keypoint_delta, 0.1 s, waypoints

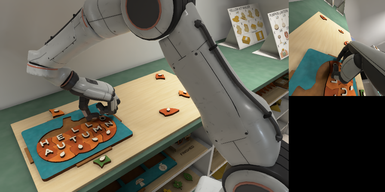R -168 473 661, 5 100 2, 92 -5 40, 9, tips 25 45 155, 25 88 157, 9 62 105, -14 57 94, -30 55 84. Base. Camera 1313, -1 50 86, 100 3 0

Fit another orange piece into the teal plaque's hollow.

R486482504497500497503499506t500500500i500500501m500500500r500500500l500499499 B500500500
